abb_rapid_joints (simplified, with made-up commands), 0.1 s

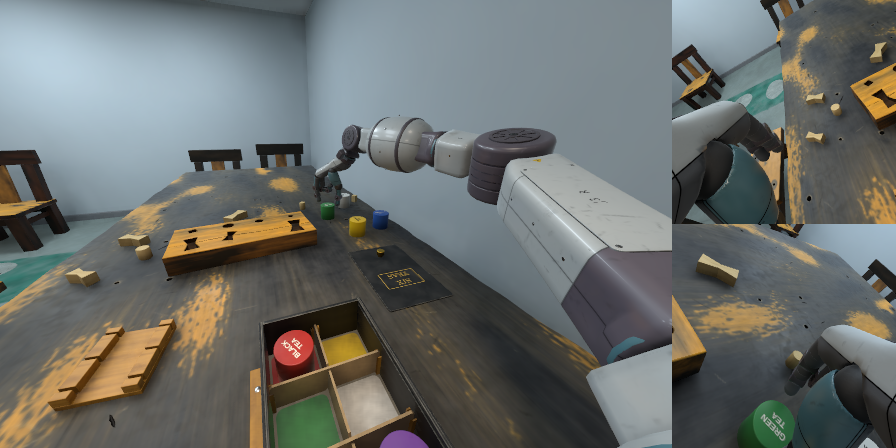R joints -35 132 66 54 118 -57 -20, 957 -495 1057, 0 0 -100, 94 34 0, 45, tips 21 13 153, 21 103 155, 9 54 93. L joints 150 58 -74 111 87 -99 53, 649 250 1286, 0 0 -100, -100 0 0, 119, tips 21 14 152, 30 -130 154, 6 -130 154. Torso joints 340. Base. Head -34 24. Camera 239 -52 1325, 76 -51 -41, -56 -83 0
T_ROB_R: MoveAbsJ [-35.5,131.8,66.0,54.4,117.7,-56.7,-19.9], v10, fine, tool0;
T_ROB_R: g_MoveTo 45.1;
T_ROB_R: Set_thumb [21.2,12.9,153.1];
T_ROB_R: Set_index [21.3,102.9,154.9];
T_ROB_R: Set_middle [8.9,53.9,93.0];
T_ROB_L: MoveAbsJ [149.9,57.8,-74.1,111.4,87.5,-98.6,52.8], v10, fine, tool0;
T_ROB_L: g_MoveTo 119.0;
T_ROB_L: Set_thumb [21.5,13.6,151.9];
T_ROB_L: Set_index [29.9,-129.6,153.6];
T_ROB_L: Set_middle [5.8,-130.2,154.5];
Set_torso [340.2];
Set_base [0.0,0.0,0.0];
Set_head [-33.9,23.9];

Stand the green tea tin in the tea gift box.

T_ROB_R: MoveAbsJ [-35.7,131.5,65.8,55.1,117.6,-56.1,-19.5], v50, fine, tool0;
T_ROB_R: g_MoveTo 45.0;
T_ROB_R: Set_thumb [21.4,12.6,153.1];
T_ROB_R: Set_index [21.3,103.1,154.9];
T_ROB_R: Set_middle [8.9,53.9,92.7];
Set_base [-0.2,0.1,0.0];
